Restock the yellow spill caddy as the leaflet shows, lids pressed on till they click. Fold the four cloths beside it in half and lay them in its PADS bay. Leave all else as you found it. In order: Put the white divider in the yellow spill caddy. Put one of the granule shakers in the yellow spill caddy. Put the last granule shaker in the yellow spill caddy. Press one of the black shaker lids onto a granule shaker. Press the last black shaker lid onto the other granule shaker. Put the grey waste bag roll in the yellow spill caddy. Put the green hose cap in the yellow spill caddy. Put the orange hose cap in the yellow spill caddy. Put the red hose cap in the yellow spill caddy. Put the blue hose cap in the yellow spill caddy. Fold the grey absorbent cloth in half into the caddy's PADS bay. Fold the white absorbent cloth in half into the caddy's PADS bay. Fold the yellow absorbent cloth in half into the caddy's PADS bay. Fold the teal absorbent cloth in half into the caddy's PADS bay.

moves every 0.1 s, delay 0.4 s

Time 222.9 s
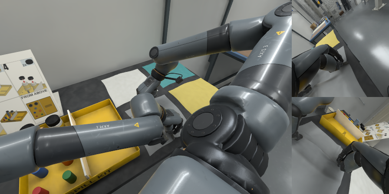C544 R503621359500600501415500448000t518545620i524556623m506545623r487548621e576525325 L524621321500600500414500448000t518446620i525433624m506446624r486442621e430552262 E451545

Rt500501499
R501499500t500495500i501505500m500506501r499507501 L500501500
R502499501t499482501i501515501m500519501r499515501 L500502500
R503499502t499474501i502521500m500525502r498525500 L500503499
Rt500478500i502518500m500516499r498519499 L500503499
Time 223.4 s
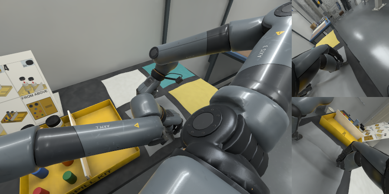C544 R503622359500600501415500448000t517542623i524554625m506551624r487552621e576525326 L524622321500600500414500448000t518446620i525433624m506446624r486442621e430552262 E451545

R502499501m500512499r499512499 L500502500
R503499501r500505499 L500502500
R503499501 L500503500
R503500501i500501500r500501500
R502500502 L500502500
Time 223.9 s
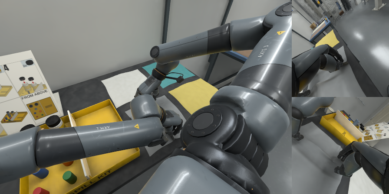C544 R504621360500600500415500448037t517520624i526574625m506573626r485574622e576525325 L524623321500600500414500448000t518446620i525433624m506446624r486442621e430552262 E451545

R502499502 L500503500
R502499501
R503499501 L499502499
hold
hold
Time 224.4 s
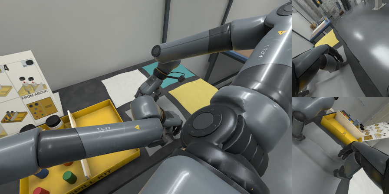C544 R505621361500600501415500448047t517515623i526578625m506579625r485579621e577524325 L524624321500600500414500448000t518446620i525433624m506446624r486442621e430553262 E451545

L500500500
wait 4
R500502499
R500506500
R500509500
R499510500
R499509500
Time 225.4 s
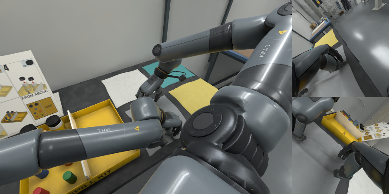C544 R506621361500600501415500448047t517515623i526578625m506579625r485579621e577524325 L524625321500600500414500448000t518446620i525433624m506446624r486442621e430554262 E451545

R500509500
R500508500
R500505500
R501504500
hold
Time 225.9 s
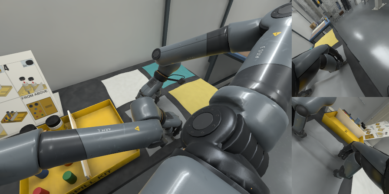C544 R506625361500600500415500448047t517515623i526578625m506579625r485579621e576526326 L524625321500600500414500448000t518446620i525433624m506446624r486442621e430553262 E451545

Rt500501500
hold
R500503500
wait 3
Rt500505500i500495500m500495500r500495500
hold
Rm500495500r500495500
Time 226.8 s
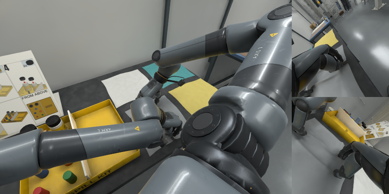C544 R506627361499600500415500448047t517515623i526578625m506579625r485579621e576527327 L524625321500600500414500448000t518446620i525433624m506446624r486442621e430554262 E451545

Rt500504500i500495500m500495500r500495500
Rt500504500i499495500m500495500r500495500
Rt500505500m500495500r500495500
R501503501t500505500i500499500m500495500r500495500
Rt500505500m500495500r500495500
Rt500505500m500495500r500495500
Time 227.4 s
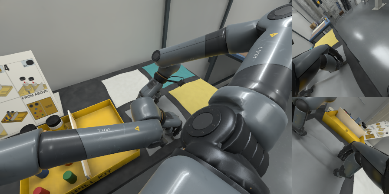C544 R506627361499600500415500448040t517517624i526577625m506572625r485572621e576527327 L524625321500600500414500448000t518446620i525433624m506446624r486442621e430554262 E451545

R501502500t500506500m500495500r500495500
Rt500506500m500495500r500495500
R500503500t500507500m500495500r500495500
Rt500502500m500494500r500495500
Rt500502499m500494499r500495500
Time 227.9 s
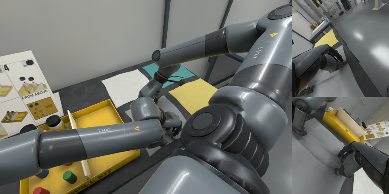C544 R506626361500600500415500448033t517521624i526577625m506564625r486564621e575527327 L524625321500600500414500448000t518446620i525433624m506446624r486442621e430554262 E451545

Rm500494500r500495500
Rm500495500r500495500
Rm500495500r500494500
R500502500m500494500r501494500
Rt500503500m500499500r500502500
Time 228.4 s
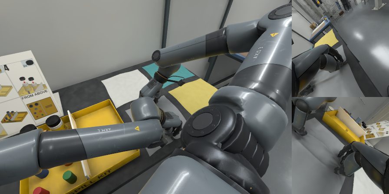C544 R506626361500600501415500448028t517522624i526577625m506556625r487556621e576527327 L524625321500600500414500448000t518446620i525433624m506446624r486442621e430554262 E451545

R500503500t501517496i499490498m500497497r499507500
Rt503532490i499482496m500493495
Rt505538484i498476494m500490494r500504500
Rt504527487m500491496r500499500
Rt502520490i499489497m500488495r500497500
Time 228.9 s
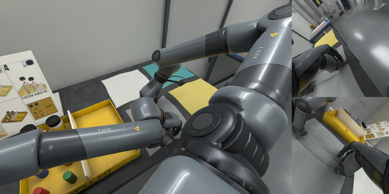C544 R506627361500600500415500448023t517524624i526576625m506550625r487552621e576527327 L524625321500600500414500448000t518446620i525433624m506446624r486442621e430554262 E451545

R500502500t502520490r500496500
Rt502521489i499488496r500496500
Rt502523488i499487495r500496500
hold
Ri499486495
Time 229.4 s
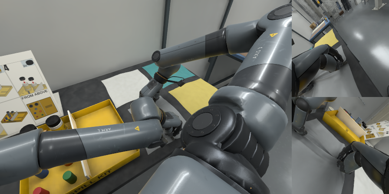C544 R506627361500600500415500448000t520545619i525561622m506548624r487555621e575527327 L524625321500600500414500448000t518446620i525433624m506446624r486442621e430554262 E451545

hold
Rt502523487
Rr500499500
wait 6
R501500500
R501497500 L500499501
R500495500t502524487
R500493500i499485494 L500498500
R500492499 L500497500
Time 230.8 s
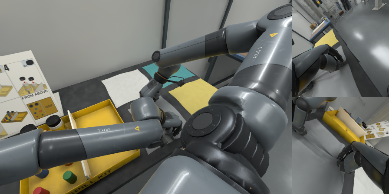C544 R506627361500600501415500448000t520545619i525560623m506547624r487550621e576527327 L524625321500600500414500448000t518446620i525433624m506446624r486442621e430554262 E451545

R500493499 L499495500
R500494499r500499500 L499494500e499492500
R500494499 L500494500e501487501
R500493499 L500494500e501489501
R500493499 L500494500e502490502
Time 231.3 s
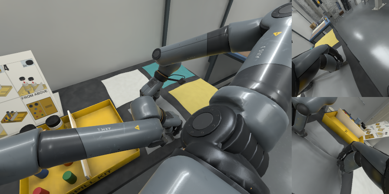C544 R506624361500600501415500448000t520546619i525561623m506547624r487550621e576525326 L524624321500600500414500448000t518446620i525433624m506446624r486442621e430553262 E451545

R500494499 L500494500e500491501
R500494500 L500494501e500493500
R501492500e500500499 L500493500e501492500
R501489500 L500489500e501488500
R500489499 L500488500e500486499
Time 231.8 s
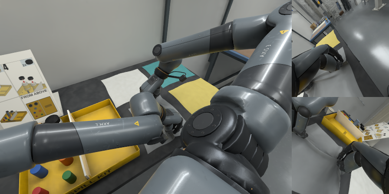C544 R506620361500600501415500448000t520546620i525561623m506547624r487549621e577524324 L524620321500600500414500448000t518446620i525433624m506446624r486442621e431547262 E451545

R500488499 L500489499e502486500
R500488500 L500489499e500489499
R499489500 L500489500e499494499
R499489500 L500489500e499495499
R500488500 L500488500
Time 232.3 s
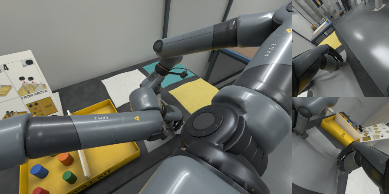C544 R507616361500600501415500448000t520546620i525561623m506547624r487549621e578522322 L524616322500600500415500448000t518446620i525433624m506446624r486442621e431542262 E451545

R500487499 L499487500
R500485499 L500485499
R500484499 L500484499
R500484500 L500484500
R500485500 L500484500
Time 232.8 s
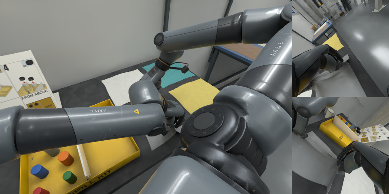C544 R507609361500600501415500448000t520546620i525561623m506547624r487549621e579520320 L524610322500600500415500448000t518446620i525433624m506446624r486442621e431538261 E451545

R500484500 L500484500
R500484500 L500484499
R500484499 L500484499
R500484499 L500484500e500491498
R500485500 L500485500
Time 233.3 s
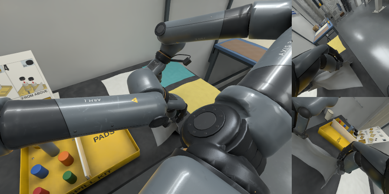C544 R507601361500600501415500448000t520546620i525561623m506547624r487549621e580518317 L524601322500600500415500448000t518446620i525433624m506446624r486442621e430535261 E451545

R500491500 L500491500
hold
L500500500
hold
hold
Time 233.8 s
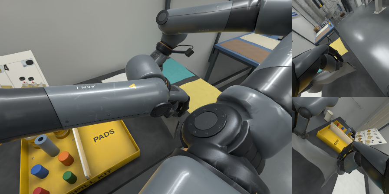C544 R507592361500600501415500448000t520546620i525561623m506547624r487549621e581517314 L524593322500600500415500448000t518446620i525433624m506446624r486442621e429531260 E451545

R500500500
hold
hold
hold
hold
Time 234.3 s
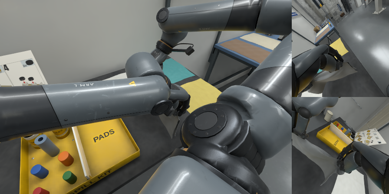C544 R507592361500600501415500448000t520546620i525561623m506547624r487549621e582517314 L524592322500600500415500448000t518446620i525433624m506446624r486442621e429531260 E451545

hold
hold
hold
hold
hold
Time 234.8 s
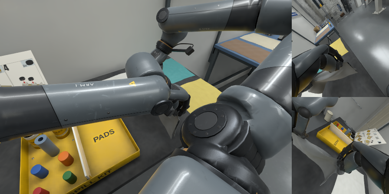C544 R507592361500600501415500448000t520546620i525561623m506547624r487549621e581517314 L524592322500600500415500448000t518446620i525433624m506446624r486442621e429531260 E451545

hold
hold
hold
hold
hold
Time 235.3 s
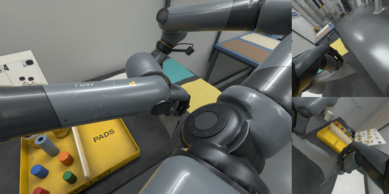C544 R507592361500600501415500448000t520546620i525561623m506547624r487549621e581517314 L524592322500600500415500448000t518446620i525433624m506446624r486442621e429531260 E451545

R495500500 L495500500
R489500499 L490500501
R483500499 L485501502
R480501500 L481501502
R480501500 L480500502
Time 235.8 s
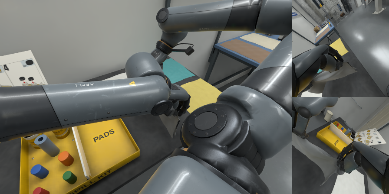C544 R506592361500600501415500448000t520546620i525561623m506547624r487549621e581517314 L524592322500600500415500448000t518446620i525433624m506446624r486442621e429531260 E451545

R480501500 L481500501
R480500499500500501500 L482501501
R480500499 L482501502
R480500499 L481501501
R480501500 L481501500e489500493
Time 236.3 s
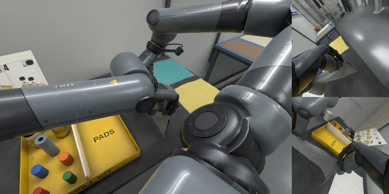C544 R497592361500600501415501448000t520546620i525561623m506547624r487549621e579519319 L515592323500600500415500448000t518446620i525433624m506446624r486442621e424532257 E451545

R480501499 L482502498e489498492
R481501497 L483502496
R482502495 L484503494
R482503494 L484504491
R482504492499500500500 L484504491
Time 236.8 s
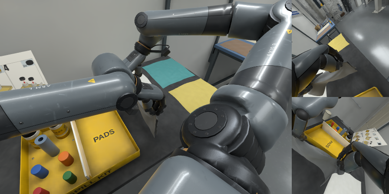C544 R486593360500600500415500448000t520546620i525561623m506547624r487549621e575524326 L504593323500600500415500448000t518446620i525433624m506446624r486442621e417534253 E451545

R482504490 L484504491
R483504489 L484505490
R484505489 L485505490
R484505490 L485506490
R484506490 L485506491
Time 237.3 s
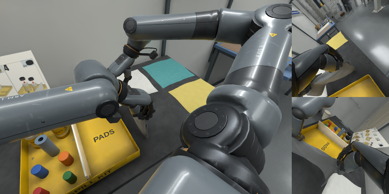C544 R475595357500600500415500448000t520546620i525561623m506547624r487549621e571528332 L496595319500600500415500448000t518446620i525433624m506446624r486442621e410534248 E451545

R483506490 L484506491e490499488
R483507490 L485507491
R484507490 L485507491
R485507490 L484507491
R484507490 L485507490
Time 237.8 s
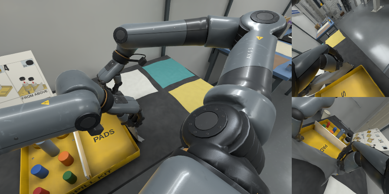C544 R466598352500600500415500448000t520546620i525561623m506547624r487549621e567532336 L487598314500600500415500448000t518446620i525433624m506446624r486442621e403536241 E451545

R484508489 L485507490
R484508490 L485507491
R484508490 L485508491
R485508491 L486508491
R485509490 L486508492
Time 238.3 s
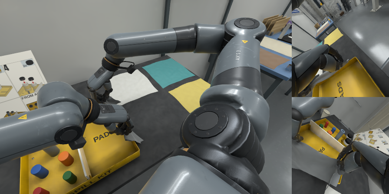C544 R457602346500600500415500448000t520546620i525561623m506547624r487549621e562537340 L478602309500600500415500448000t518446620i525433624m506446624r486442621e397537234 E451545

R485509490 L486509491e494500488
R485509491 L486510491
R485509491 L486509492
R485510491e488506504 L486510492
R486511491e487505504 L487510491
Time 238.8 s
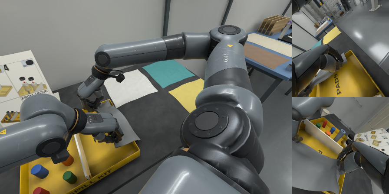C544 R449607341500600500415500448000t520546620i525561623m506547624r487549621e555542344 L470607304500600500415500448000t518446620i525433624m506446624r486442621e393540227 E451545

R487510492 L487510492
R490508494 L490508494
R494506496 L494505496
R497503498
L500501499
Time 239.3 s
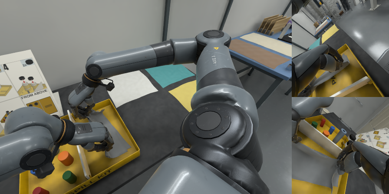C544 R441612336500600500415500448000t520546620i525561623m506547624r487549621e548547346 L463612299500600500415500448000t518446620i525433624m506446624r486442621e390541220 E451545

hold
L500500500
hold
R501501500 L500502500
R502502501 L500504500
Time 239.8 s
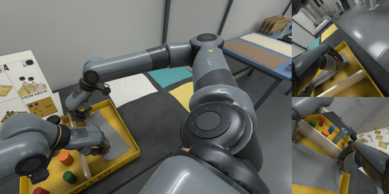C544 R438614334500600500415500448000t520546620i525561623m506547624r487549621e545549347 L460614298500600500415500448000t518446620i525433624m506446624r486442621e388542217 E451545

R503503501 L500504500
R502503502 L500504500
R502503502 L500504500
R502502501 L500504500
R502501500
hold
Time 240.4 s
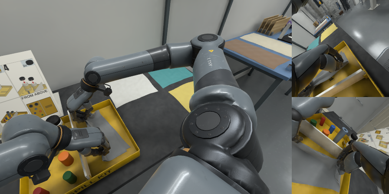C544 R439615335500600500415500448000t520546620i525561623m506547624r487549621e545549347 L460616298500600500415500448000t518446620i525433624m506446624r486442621e388543217 E451545

L500500500
hold
Lt502486493
R500500501t500514493i499490497m500497497r500505500 Lt501496497i499508498m500501499r500498500
R501500501t498496501i500499500m500510500r499513500 Lt500514502i500503499m500493500r499494500
R502500501t497482504i501506501m500516500r499516500 Lt499524504i500499501m500489501r499491500
Rt497478504i501507501r499511500 Lt499528504m500489501
R501500500t497480503m500516500r499508500 Lt499519502m500492501
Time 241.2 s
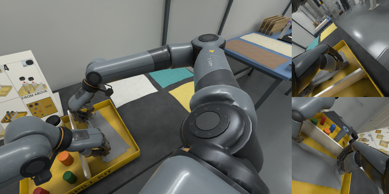C544 R440616335500600500415500448000t520546620i525561623m506547624r487549621e546549347 L460617298500600500415500448000t518446620i525433624m506446624r486442621e388544218 E451545

R502500500t499492501i500502501m500508501 Lt500508500
R502500501t500499501m500504501
Rt500502500
Rm500499500
hold
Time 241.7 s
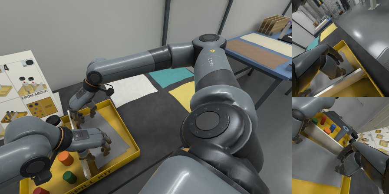C544 R440616336500600500415500448025t516525623i525568624m506566624r486566621e546549347 L460617298500600500415500448025t517474624i525433625m506433624r486433621e388544218 E451545

hold
R501496500 L501496500
R501492500 L502492500
R500490500 L502490500
R500490500 L501490500
R500490500 L501491501
R500490500 L501490501
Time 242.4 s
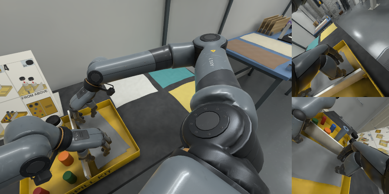C544 R441616336500600500415500448025t516526623i525567625m506568625r486568621e547548346 L461616298500600500415500448025t517474623i525433625m506432625r486433621e389544218 E451545

R501486500 L503486502e502489502
R502482500 L505483502e503488504
R503481501 L505481502
R503482501 L505481503
R502481501 L505482503
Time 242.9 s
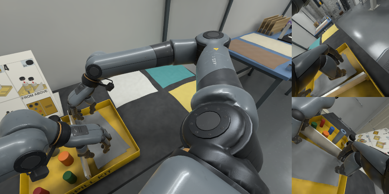C544 R441610336500600500415500448025t516526623i525567625m506568625r486568621e548547346 L461611298500600500415500448025t517474623i525433625m506432625r486433621e389542217 E451545

R502482501 L505482503
R502489501 L503489501
L501497500
hold
hold
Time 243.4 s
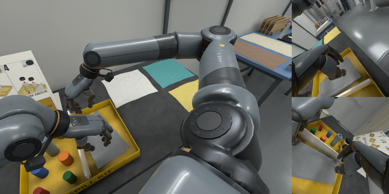C544 R442600337500600500415500448025t516526623i525567625m506568625r486568621e550543345 L464601300500600500415500448025t517474623i525433625m506432625r486433621e390537219 E451545

hold
hold
B500500499
B500500494
B500500487
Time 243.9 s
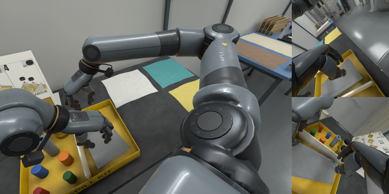C544 R443597337500600500415500448025t516526623i525567625m506568625r486568621e550542345 L465598300500600500415500448025t517474623i525433625m506432625r486433621e390535219 E451545

B500500480
B500500474
B500500468
B500500462
R501500500 B500500457
L501499500 B500500452
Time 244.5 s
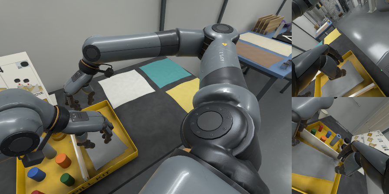C544 R443598337500600500415500448025t516526623i525567625m506568625r486568621e550542345 L465599300500600500415500448025t517474623i525433625m506432625r486433621e390536219 E451545

B500500447
B500500442
R501500501 B500500437
B500500433
B500500429
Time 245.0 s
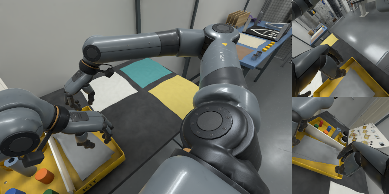C544 R443598337500600500415500448025t516526623i525567625m506568625r486568621e551542345 L465598300500600500415500448025t517474623i525433625m506432625r486433621e390535219 E451545

L501500500 B500500426
B500500423
B500500420
L500500500 B500500418
B500500417
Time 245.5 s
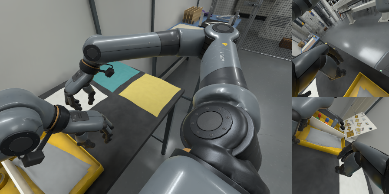C544 R443598337500600500415500448025t516526623i525567625m506568625r486568621e551542345 L465598300500600500415500448025t517474623i525433625m506432625r486433621e390535219 E451545

L501500500500501500500 B500500416
B500500416
B500500416
B500500416
B500500417
